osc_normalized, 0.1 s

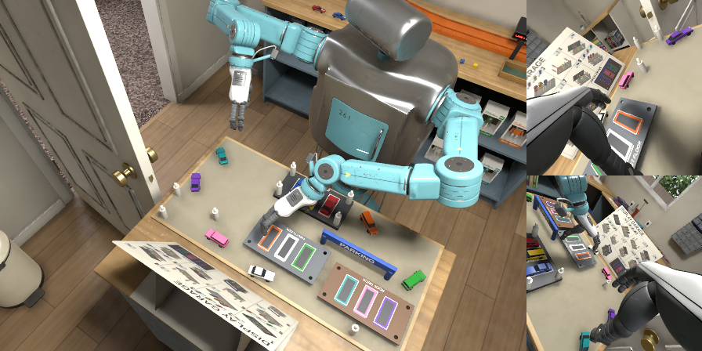R 403 -249 1110, 0 0 -100, 90 44 0, 80, tips 15 0 124, 21 94 125, 4 94 125. L 531 11 959, 0 0 -100, -91 42 0, 96, tips 15 22 117, 21 -116 117, 4 -117 119. Base. Camera 1009 279 1910, -48 -35 -81, -62 79 2

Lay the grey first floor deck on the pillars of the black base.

[0.000, 0.000, 0.000, 0.000, 0.000, 0.000, -0.66, 0.000, 0.000, 0.000, 0.000, 0.000, 0.000, 0.000, 0.000, 0.000, 0.046, 0.048, -0.039, -0.001, 0.002, 0.190, -1.00, 0.000, 0.000, 0.000, 0.000, 0.000, 0.000, 0.000, 0.000, 0.000, 0.000, 0.000, 0.000]
